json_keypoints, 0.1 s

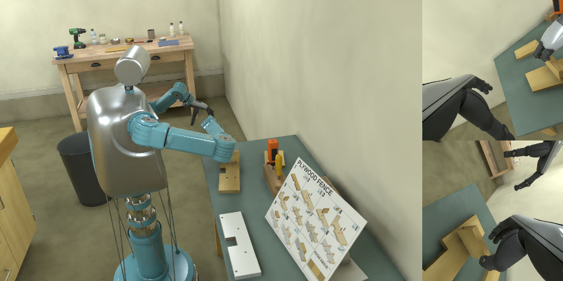R 489 -6 122, 41 -19 -89, 38 92 -2, 40, tips 15 19 124, 21 74 125, 4 74 125. L 443 218 190, 0 0 -100, -100 0 0, 96, tips 15 12 123, 21 -106 124, 4 -106 125. Base. Camera -149 -1523 1055, 30 83 -47, 92 -38 -8
{"right": {"points": [439.7, 16.5, 229.3, 477.9, -33.9, 123.0, 500.9, 21.5, 121.9], "thumb": [15.4, 19.2, 124.3], "index": [20.9, 74.2, 125.1], "middle": [4.2, 74.0, 124.7]}, "left": {"points": [443.4, 218.2, 309.6, 385.4, 218.1, 189.6, 501.4, 218.1, 189.6], "thumb": [15.2, 12.0, 123.1], "index": [21.2, -105.7, 124.2], "middle": [4.1, -106.2, 125.3]}, "base": [0.0, 0.0, 0.000]}

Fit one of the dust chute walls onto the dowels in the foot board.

{"right": {"points": [471.7, -6.3, 237.1, 488.2, -46.7, 121.3, 512.1, 8.6, 121.1], "thumb": [15.5, 18.9, 124.3], "index": [20.9, 74.3, 125.1], "middle": [4.2, 74.1, 124.7]}, "left": {"points": [443.5, 218.2, 309.4, 385.4, 218.2, 189.4, 501.4, 218.2, 189.4]}}
